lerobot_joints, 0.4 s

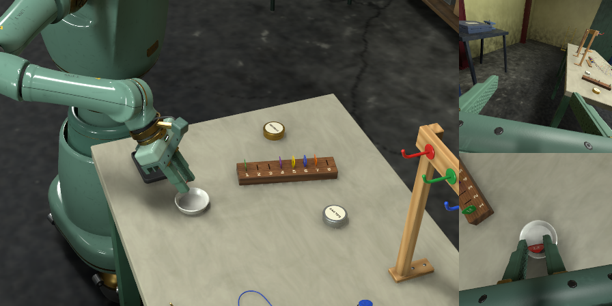R joints -8 89 12 107 -116 62 -5, 502 -481 60, 51 8 -86, 14 -99 0, 24. L joints -1 43 55 127 -103 80 -48, 428 416 252, 85 -50 -15, -51 -86 -2, 110. Torso joints 264. Camera 1042 -1468 1097, -31 69 -65, 91 42 1
{"right_j1.pos": -7.8, "right_j2.pos": 88.5, "right_j3.pos": 11.6, "right_j4.pos": 107.4, "right_j5.pos": -115.9, "right_j6.pos": 62.1, "right_j7.pos": -5.4, "right_grip.pos": 22, "left_j1.pos": -0.7, "left_j2.pos": 42.8, "left_j3.pos": 54.9, "left_j4.pos": 126.6, "left_j5.pos": -102.9, "left_j6.pos": 80.0, "left_j7.pos": -48.1, "left_grip.pos": 100, "t1.pos": 263.8}

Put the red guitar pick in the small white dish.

{"right_j1.pos": -18.5, "right_j2.pos": 99.2, "right_j3.pos": 10.5, "right_j4.pos": 104.3, "right_j5.pos": -105.3, "right_j6.pos": 45.3, "right_j7.pos": 1.3, "right_grip.pos": 18, "left_j1.pos": -0.7, "left_j2.pos": 42.8, "left_j3.pos": 55.0, "left_j4.pos": 126.6, "left_j5.pos": -102.9, "left_j6.pos": 80.1, "left_j7.pos": -48.1, "left_grip.pos": 100, "t1.pos": 263.9}
